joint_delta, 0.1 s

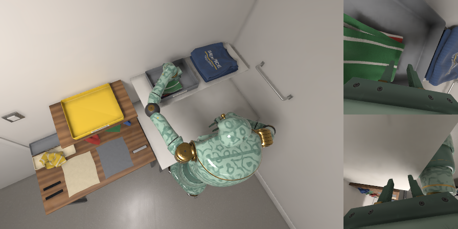R joints 17 48 -56 103 93 -63 102, 280 -144 861, -10 60 -79, -84 -48 -26, 39. L joints 93 29 -79 68 121 -89 84, 613 137 1220, 25 -38 -89, 28 -85 44, 34. Torso joints 468. Base. Camera -127 421 2344, 37 -15 -92, -20 -98 7

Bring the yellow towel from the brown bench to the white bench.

L525492501486526467513504 B500500500
